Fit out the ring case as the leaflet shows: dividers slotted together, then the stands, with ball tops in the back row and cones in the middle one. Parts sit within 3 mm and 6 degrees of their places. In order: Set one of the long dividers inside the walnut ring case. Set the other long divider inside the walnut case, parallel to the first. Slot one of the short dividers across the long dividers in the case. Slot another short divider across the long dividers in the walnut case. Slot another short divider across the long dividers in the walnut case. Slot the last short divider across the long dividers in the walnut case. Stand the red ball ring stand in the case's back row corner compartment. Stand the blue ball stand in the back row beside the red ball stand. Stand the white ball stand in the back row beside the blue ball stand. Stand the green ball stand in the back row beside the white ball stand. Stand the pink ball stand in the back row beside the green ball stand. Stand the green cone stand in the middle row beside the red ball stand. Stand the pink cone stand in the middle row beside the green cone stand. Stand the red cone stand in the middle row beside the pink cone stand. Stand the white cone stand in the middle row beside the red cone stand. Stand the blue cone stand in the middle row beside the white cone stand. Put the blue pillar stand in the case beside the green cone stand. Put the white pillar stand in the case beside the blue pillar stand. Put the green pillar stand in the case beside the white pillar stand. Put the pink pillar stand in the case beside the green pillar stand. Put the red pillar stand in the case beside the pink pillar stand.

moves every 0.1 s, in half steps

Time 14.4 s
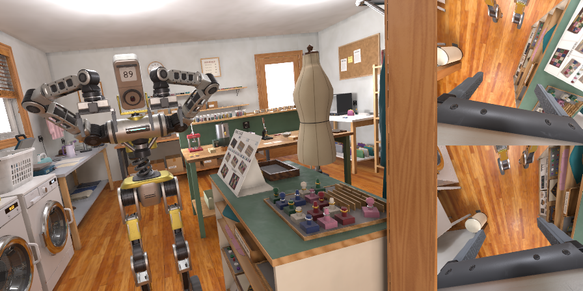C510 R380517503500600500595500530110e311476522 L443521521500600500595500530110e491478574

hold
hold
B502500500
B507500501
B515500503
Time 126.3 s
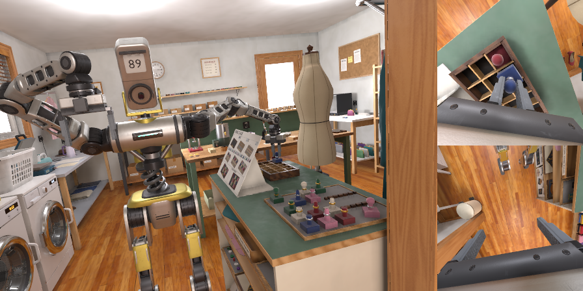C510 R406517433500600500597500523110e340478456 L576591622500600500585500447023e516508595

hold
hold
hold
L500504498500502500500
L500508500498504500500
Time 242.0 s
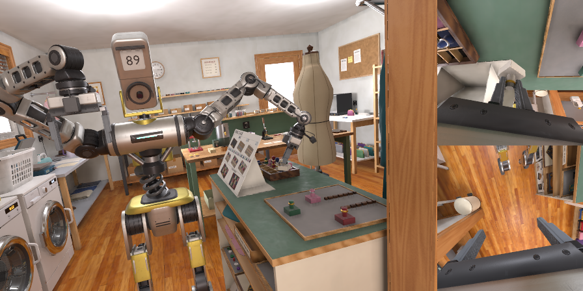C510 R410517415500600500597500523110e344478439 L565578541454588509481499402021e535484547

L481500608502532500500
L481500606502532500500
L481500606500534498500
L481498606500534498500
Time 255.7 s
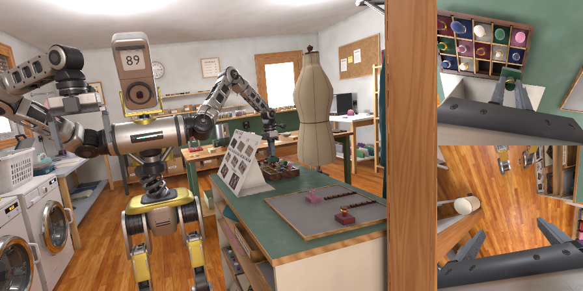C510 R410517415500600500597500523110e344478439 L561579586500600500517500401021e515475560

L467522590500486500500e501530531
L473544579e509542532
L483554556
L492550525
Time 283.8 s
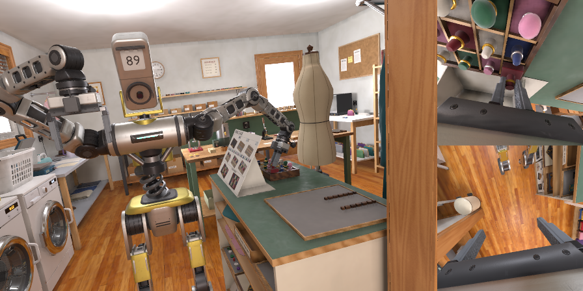C510 R410517415500600500597500523110e344478439 L561593580454588487524499403020e536500559

L500510500
L500512500
L500512498
L500510498
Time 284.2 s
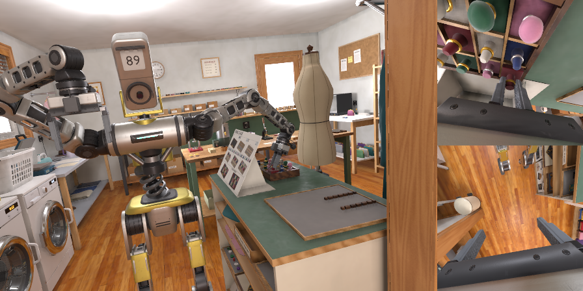C510 R410517415500600500597500523110e344478439 L561595580454588488524499403020e537502559

L500510498
L500512500
L500512500
L500510498
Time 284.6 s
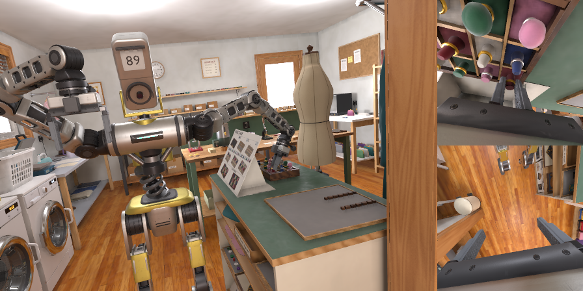C510 R410517415500600500597500523110e344478439 L561598580454588487524499403020e537503559

L500510498
L500510498
L500508500
L500506500
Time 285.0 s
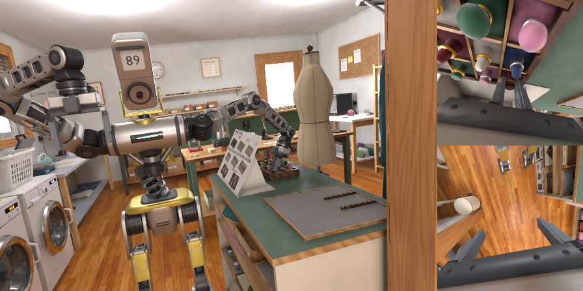C510 R410517415500600500597500523110e344478439 L561599580454588488524499403020e538505559

hold
hold
L502500500
hold
hold
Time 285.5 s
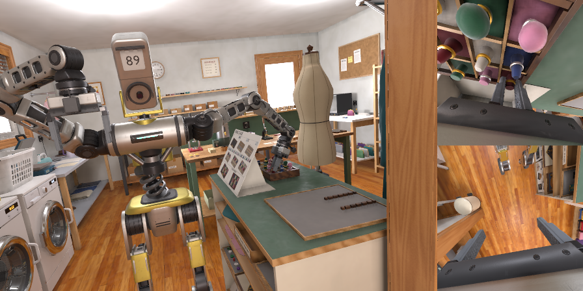C510 R410517415500600500597500523110e344478439 L561599580454588488524499403020e538505559

hold
L500500500500500500500
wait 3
L500500500500500500521
hold
hold
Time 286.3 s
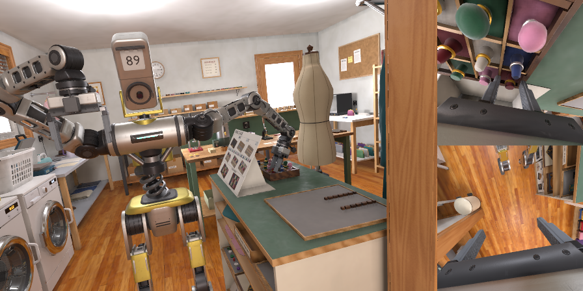C510 R410517415500600500597500523110e344478439 L561599580454588488524499403041e538505559

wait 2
L500494500
L500486500
L500474500
L500462500
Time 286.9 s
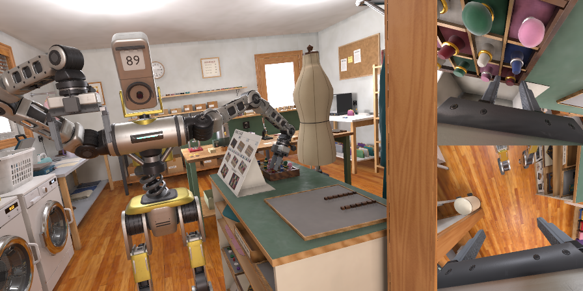C510 R410517415500600500597500523110e344478439 L561596580454588488524499403041e537503559

L504444503501500496500
L511426510501500492500
L527422523504498486500
L547432538505498479500
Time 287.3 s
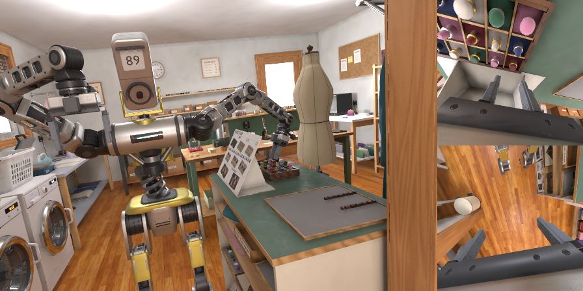C510 R410517415500600500597500523110e344478439 L564581582459591489524499403041e533493558

L555442547506500477500
L555450549507500479500
L546462540507500483500
L530474527504500490500
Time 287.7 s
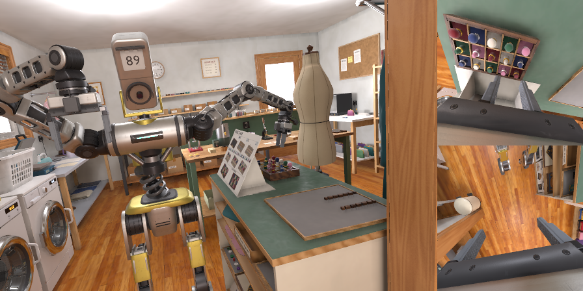C510 R410517415500600500597500523110e344478439 L576570592475597494524500403041e532493560

L516486515501500496500
hold
L502500500
hold
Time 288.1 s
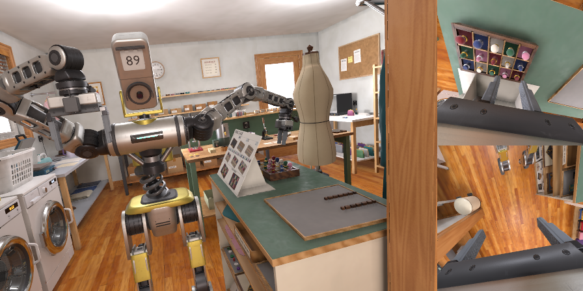C510 R410517415500600500597500523110e344478439 L578568594476597494524500403041e532494560

hold
hold
hold
hold
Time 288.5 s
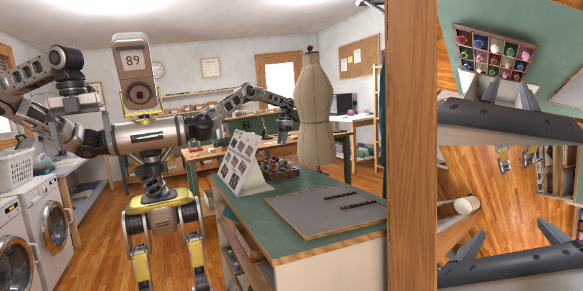C510 R410517415500600500597500523110e344478439 L578568594476597494524500403041e532494560

hold
hold
hold
hold
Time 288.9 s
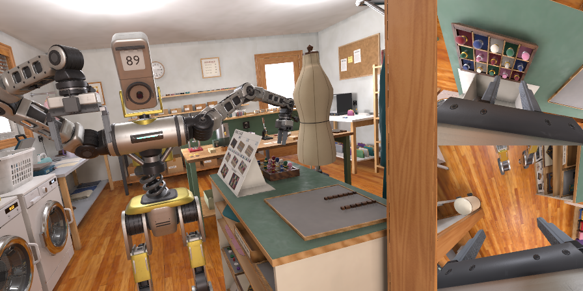C510 R410517415500600500597500523110e344478439 L578568594476597494524500403041e532494560

done
